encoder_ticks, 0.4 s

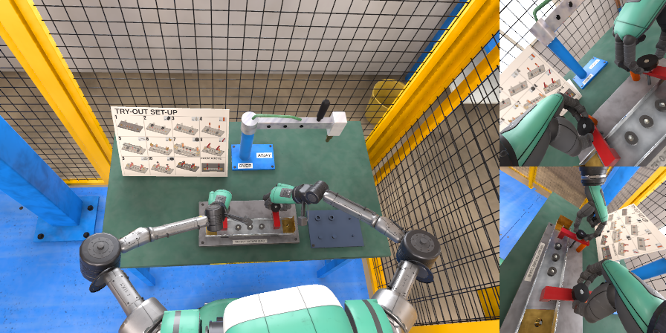R joints 79 48 -99 97 97 -39 -28, 468 -94 110, -1 -1 -100, 36 93 -1, 30, tips 15 25 124, 24 70 125, 6 71 125, -10 40 59, -21 40 53. L joints 85 46 -109 113 38 -56 76, 467 96 113, 0 0 -100, -98 21 0, 30, tips 16 -25 124, 24 -70 126, 6 -70 125, -10 -40 59, -21 -41 54. Torso joints 382. Base. Camera 35 126 1336, 44 -10 -89, -5 -100 8
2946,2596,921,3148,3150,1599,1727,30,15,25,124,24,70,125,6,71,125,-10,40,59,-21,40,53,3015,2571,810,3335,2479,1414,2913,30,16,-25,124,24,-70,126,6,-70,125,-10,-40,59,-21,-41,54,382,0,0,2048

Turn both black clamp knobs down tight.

2850,2629,1007,3283,2646,1536,2421,15,17,43,119,23,59,123,6,59,122,-10,42,56,-22,42,51,3132,2587,679,3268,2773,1715,2414,15,16,-42,120,23,-59,123,6,-61,122,-11,-42,57,-21,-42,52,382,0,0,2048
